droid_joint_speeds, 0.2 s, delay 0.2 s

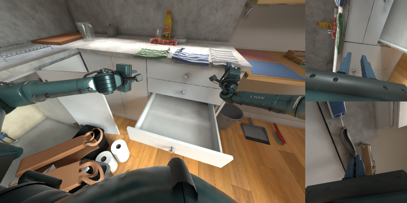R joints 91 34 -121 71 -35 -62 50, 744 -279 913, 93 -11 34, -34 3 94, 3. L joints 83 61 -85 126 19 -62 -12, 555 207 894, 94 -9 -34, -34 4 -94, 26. Torso joints 207. Base. Head 12 42. Camera 111 17 1142, 73 15 -67, 21 -98 0

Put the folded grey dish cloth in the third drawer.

[0.00, 0.00, 0.00, -0.01, 0.00, 0.01, 0.01, 1.00, 0.00, 0.00, 0.00, 0.00, 0.00, 0.00, 0.00, 0.76, 0.000, 0.000, 0.000, 0.00, 0.00, 0.00]
